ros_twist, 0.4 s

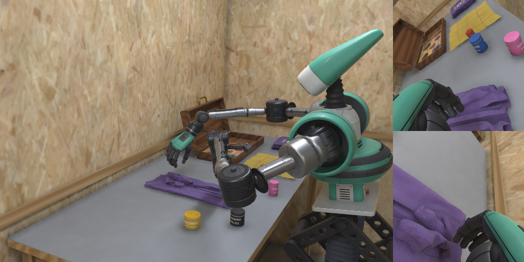R 678 -46 87, 24 -15 -96, 32 94 -7, 35, tips 15 22 124, 21 72 125, 4 72 126, -13 73 122, -28 74 110. L 421 60 104, 4 -4 -100, -23 97 -5, 35, tips 14 -22 125, 21 -72 125, 4 -72 125, -13 -73 122, -28 -74 109. Base. Camera -141 1411 690, 44 -86 -26, -89 -46 2

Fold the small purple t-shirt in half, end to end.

right_twist: {linear: {x: 0.020, y: -0.025, z: 0.009}, angular: {x: 0.07, y: 0.01, z: -0.35}}
right_gripper: {position: 0.035}
right_thumb: {thumb_x: 0.000, thumb_y: 0.000, thumb_z: 0.000}
right_index: {index_x: 0.000, index_y: 0.000, index_z: 0.000}
right_middle: {middle_x: 0.000, middle_y: 0.000, middle_z: 0.000}
right_ring: {ring_x: 0.000, ring_y: 0.000, ring_z: 0.000}
right_little: {little_x: 0.000, little_y: 0.000, little_z: 0.000}
left_twist: {linear: {x: 0.110, y: 0.097, z: 0.050}, angular: {x: 0.08, y: -0.08, z: 0.38}}
left_gripper: {position: 0.035}
left_thumb: {thumb_x: 0.000, thumb_y: 0.000, thumb_z: 0.000}
left_index: {index_x: 0.000, index_y: 0.000, index_z: 0.000}
left_middle: {middle_x: 0.000, middle_y: 0.000, middle_z: 0.000}
left_ring: {ring_x: 0.000, ring_y: 0.000, ring_z: 0.000}
left_little: {little_x: 0.000, little_y: 0.000, little_z: 0.000}
cmd_vel: {linear: {x: 0.000, y: 0.000}, angular: {z: 0.000}}
